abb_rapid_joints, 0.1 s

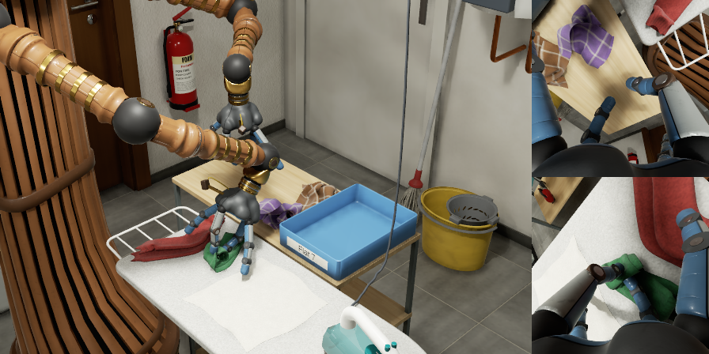R joints 0 68 -114 62 80 -99 -4, 588 -48 917, -22 -59 -77, 19 75 -63, 4, tips 0 -4 178, 117 0 177, -1 20 175, -118 0 177. L joints 66 68 -110 126 60 -89 146, 496 242 1038, 0 0 -100, -15 -99 0, 34, tips 0 27 179, 146 0 157, 0 -27 179, -146 0 158. Torso joints 559. Base. Camera 1538 -1377 2124, -44 74 -52, 87 50 -2
T_ROB_R: MoveAbsJ [-0.3,68.0,-113.9,62.4,79.8,-98.7,-3.8], vmax, fine, tool0;
T_ROB_R: g_MoveTo 4.4;
T_ROB_R: Set_thumb [0.0,-3.6,178.0];
T_ROB_R: Set_index [116.8,0.0,176.7];
T_ROB_R: Set_middle [-1.2,20.4,175.5];
T_ROB_R: Set_ring [-117.6,0.0,176.6];
T_ROB_L: MoveAbsJ [65.8,67.5,-109.7,126.4,60.2,-88.7,146.1], vmax, fine, tool0;
T_ROB_L: g_MoveTo 33.9;
T_ROB_L: Set_thumb [0.0,26.7,178.7];
T_ROB_L: Set_index [146.0,0.0,157.5];
T_ROB_L: Set_middle [-0.3,-26.8,179.3];
T_ROB_L: Set_ring [-145.7,0.0,157.7];
Set_torso [559.4];
Set_base [0.0,0.0,0.0];

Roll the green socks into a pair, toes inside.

T_ROB_R: MoveAbsJ [1.2,68.3,-113.6,65.2,78.7,-96.9,-3.6], vmax, fine, tool0;
T_ROB_R: g_MoveTo 15.8;
T_ROB_R: Set_thumb [0.0,-20.9,178.5];
T_ROB_R: Set_index [139.1,0.0,163.8];
T_ROB_R: Set_middle [-0.2,22.3,177.5];
T_ROB_R: Set_ring [-138.6,0.0,163.7];
T_ROB_L: g_MoveTo 34.2;
T_ROB_L: Set_index [146.4,0.0,157.4];
T_ROB_L: Set_middle [-0.3,-26.7,179.3];
T_ROB_L: Set_ring [-146.0,0.0,157.4];
Set_base [0.2,0.0,0.0];
